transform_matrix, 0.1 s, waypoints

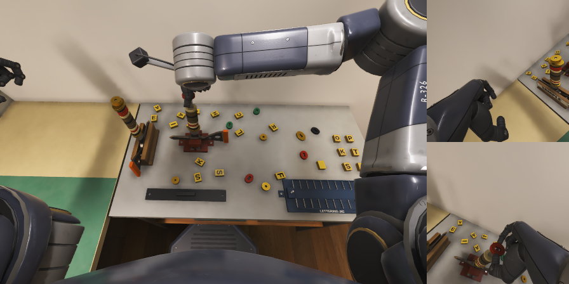R 468 77 1023, 1 18 -98, 100 -9 0, 12, tips 17 27 107, 19 64 109, 7 45 63, -10 43 56, -22 42 51. L 419 499 1079, -1 -9 -100, -98 18 0, 26, tips 16 -19 107, 16 -75 108, 6 -44 74, -10 -40 66, -21 -39 59. Base. Head 1 60. Camera 100 3 1410, 50 1 -87, 2 -100 0
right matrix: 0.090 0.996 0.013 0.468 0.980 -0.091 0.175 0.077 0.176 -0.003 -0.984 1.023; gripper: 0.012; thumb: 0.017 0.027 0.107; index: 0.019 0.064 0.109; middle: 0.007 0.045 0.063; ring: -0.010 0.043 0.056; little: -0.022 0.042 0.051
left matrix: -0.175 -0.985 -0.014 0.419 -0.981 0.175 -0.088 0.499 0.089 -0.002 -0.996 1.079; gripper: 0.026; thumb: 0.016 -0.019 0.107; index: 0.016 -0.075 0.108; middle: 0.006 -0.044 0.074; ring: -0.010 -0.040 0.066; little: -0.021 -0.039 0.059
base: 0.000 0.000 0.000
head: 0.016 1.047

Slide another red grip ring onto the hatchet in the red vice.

right matrix: 0.111 0.994 0.020 0.468 0.979 -0.113 0.170 0.077 0.171 0.001 -0.985 1.008; gripper: 0.000; thumb: 0.016 0.030 0.105; index: 0.019 0.057 0.106; little: -0.021 0.041 0.052
left matrix: -0.175 -0.984 -0.014 0.420 -0.980 0.176 -0.090 0.499 0.091 -0.002 -0.996 1.079; thumb: 0.016 -0.019 0.108; index: 0.017 -0.075 0.108; little: -0.022 -0.039 0.058
head: 0.024 1.045
